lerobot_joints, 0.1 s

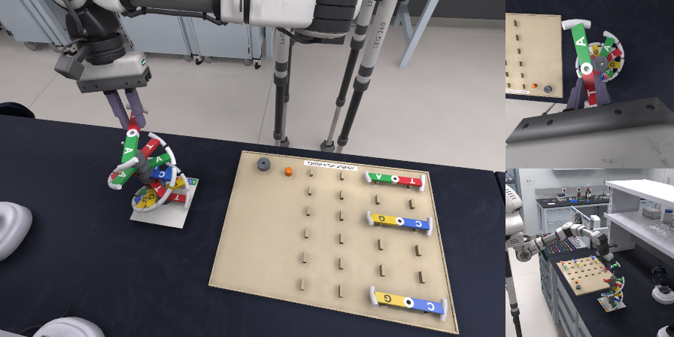R joints 3 114 88 79 85 98 -97, 702 -390 294, 30 7 -95, 26 -97 1, 19. Torso joints 677. Base. Camera 1009 -78 668, -52 -14 -84, -17 98 -6
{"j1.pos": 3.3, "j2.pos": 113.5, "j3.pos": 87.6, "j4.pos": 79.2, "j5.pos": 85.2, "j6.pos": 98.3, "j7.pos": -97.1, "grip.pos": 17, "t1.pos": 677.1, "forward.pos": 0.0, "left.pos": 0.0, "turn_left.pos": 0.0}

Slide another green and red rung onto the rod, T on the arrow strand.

{"j1.pos": 4.7, "j2.pos": 113.4, "j3.pos": 88.3, "j4.pos": 77.8, "j5.pos": 85.3, "j6.pos": 98.7, "j7.pos": -97.9, "grip.pos": 8, "t1.pos": 677.2, "forward.pos": 0.0, "left.pos": 0.1, "turn_left.pos": 0.0}
